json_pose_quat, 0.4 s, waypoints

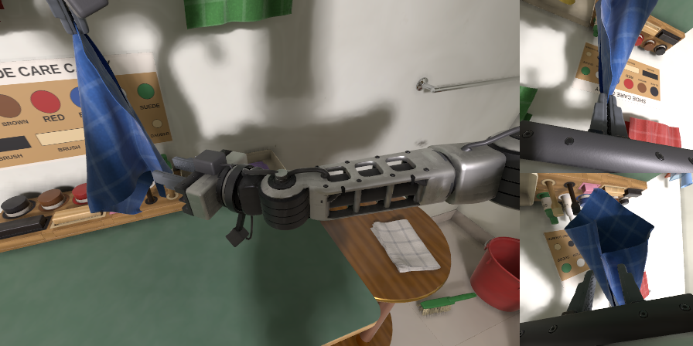R 484 73 1017, 63 77 -13, -78 63 0, 34. L 507 143 1231, 70 25 -67, -33 94 1, 2. Base. Head -10 37. Camera 126 -15 1265, 79 -14 -60, -17 -99 0
{"right": {"position": [0.484, 0.073, 1.017], "rotation": [0.595, -0.323, 0.679, 0.283], "gripper": 0.034}, "left": {"position": [0.507, 0.143, 1.231], "rotation": [0.400, -0.153, 0.901, 0.073], "gripper": 0.002}, "base": [0.000, 0.000, 0.000], "head": [-0.173, 0.645]}

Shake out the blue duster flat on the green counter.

{"right": {"position": [0.505, 0.099, 1.011], "rotation": [0.591, -0.332, 0.676, 0.290]}, "left": {"rotation": [0.400, -0.153, 0.900, 0.073], "gripper": 0.003}, "head": [-0.173, 0.643]}
